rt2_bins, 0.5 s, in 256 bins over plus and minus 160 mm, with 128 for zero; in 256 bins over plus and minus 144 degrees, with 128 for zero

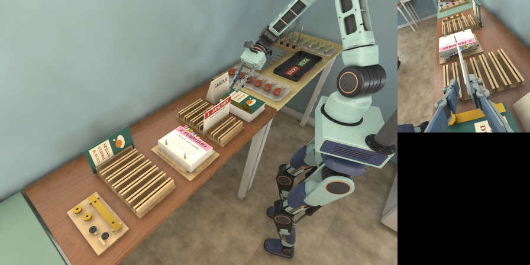R 466 -68 168, 30 74 -60, 92 -38 -1, 24. Base. Camera 317 851 744, 24 -68 -69, -94 -35 2

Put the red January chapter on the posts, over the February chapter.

0 129 129 124 128 128 128 211 128 128 128
